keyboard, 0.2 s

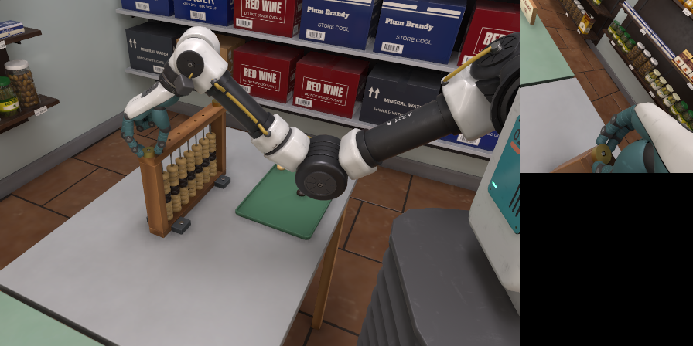R -202 421 686, 0 100 -1, -100 0 -8, 17, tips 15 32 124, 24 64 125, 6 64 125, -10 41 57, -21 40 52. Base. Camera 650, 3 57 82, 100 -4 0

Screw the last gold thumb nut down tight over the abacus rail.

> f1 e8 x15 thumb 1 2 -2 index 0 -1 0 little 0 1 -1
